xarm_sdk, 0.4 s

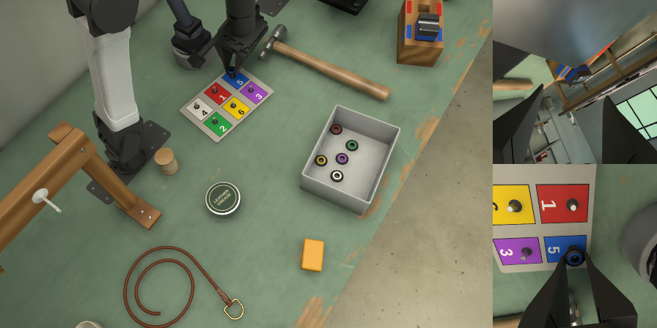R 117 -6 33, -9 4 -100, -100 -4 8, 25. L 299 305 144, 76 -7 -65, 54 63 56, 75. Camera 501 -428 701, -30 33 -90, 82 57 -6
right.set_servo_cartesian([116.8, -6.4, 33.0, 175.1, 2.7, -87.8])
right.set_gripper_position(280)
left.set_servo_cartesian([298.7, 305.4, 143.7, 138.9, 30.8, 115.4])
left.set_gripper_position(850)

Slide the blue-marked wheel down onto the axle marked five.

right.set_servo_cartesian([117.1, -7.0, 31.5, 175.2, 2.6, -87.8])
right.set_gripper_position(254)
left.set_servo_cartesian([298.7, 305.5, 143.8, 138.9, 30.8, 115.4])
